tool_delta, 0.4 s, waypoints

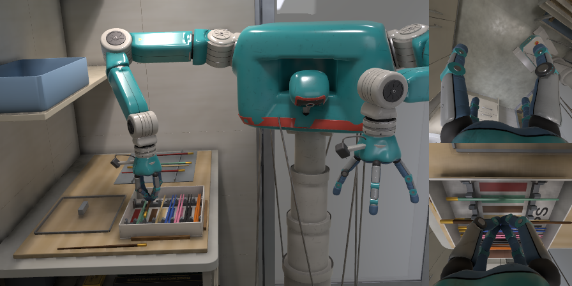R -207 523 1204, 1 100 1, 71 -1 71, 3, tips 0 -7 123, 9 0 122, 0 10 123, -10 0 123. L 305 376 837, 0 100 0, -94 0 35, 126, tips 0 73 123, 73 0 123, 0 -73 123, -73 0 123. Base. Camera 1387, -1 29 96, 100 4 0

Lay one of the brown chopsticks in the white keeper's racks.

R499499501500500500497t500509495i489500494m500488493r512500493 L500500501 B500500500
